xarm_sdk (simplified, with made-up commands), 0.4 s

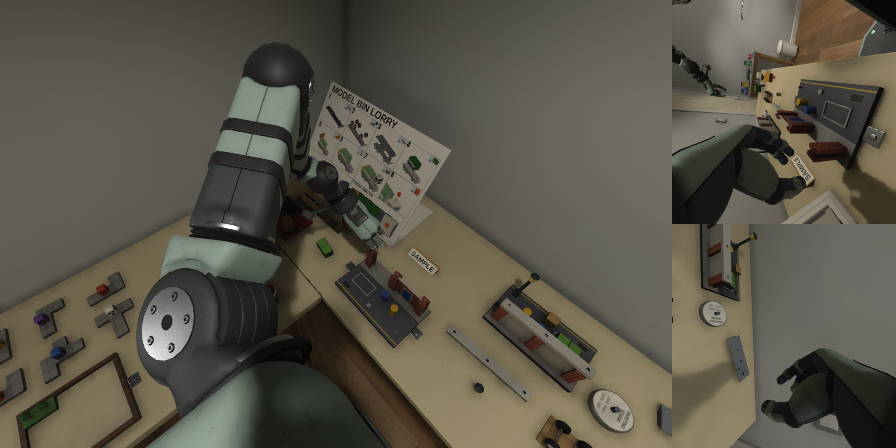R 475 -397 1111, 21 -42 -88, 90 43 1, 15, tips 13 20 105, 13 59 105, 5 36 63, -9 34 55. L 436 320 960, 46 -10 -88, 12 99 -5, 26, tips 12 -20 104, 20 -59 105, 6 -58 105, -8 -34 55. Base. Head 50 53. Camera 102 57 1570, 39 46 -80, 77 -64 0
right.set_servo_cartesian([475.1, -396.7, 1111.2, 179.2, 28.2, 114.8])
right.set_gripper_position(156)
right.move_thumb(12.7, 20.2, 104.6)
right.move_index(13.1, 58.7, 105.4)
right.move_middle(5.3, 36.4, 62.5)
right.move_ring(-8.5, 34.1, 55.2)
left.set_servo_cartesian([435.5, 319.9, 960.3, -176.8, 27.9, 174.7])
left.set_gripper_position(270)
left.move_thumb(12.0, -20.4, 104.3)
left.move_index(20.4, -59.0, 105.1)
left.move_middle(5.7, -58.2, 105.3)
left.move_ring(-8.4, -34.1, 55.2)
base.move(0.0, 0.0, 0.0)
head.move(50.0, 52.9)

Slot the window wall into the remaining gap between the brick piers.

right.set_servo_cartesian([475.3, -396.8, 1111.0, 179.2, 28.1, 114.8])
right.set_gripper_position(152)
right.move_thumb(12.6, 19.7, 104.5)
right.move_index(13.0, 57.9, 105.4)
right.move_middle(5.2, 36.5, 62.7)
right.move_ring(-8.5, 34.0, 55.3)
left.set_servo_cartesian([437.8, 350.4, 960.7, -177.5, 27.9, 192.7])
left.set_gripper_position(271)
left.move_thumb(12.2, -20.6, 104.3)
left.move_index(20.3, -58.5, 105.1)
left.move_middle(5.7, -57.7, 105.2)
left.move_ring(-8.4, -34.2, 54.9)
base.move(-0.1, 0.0, 0.0)
head.move(49.8, 53.0)
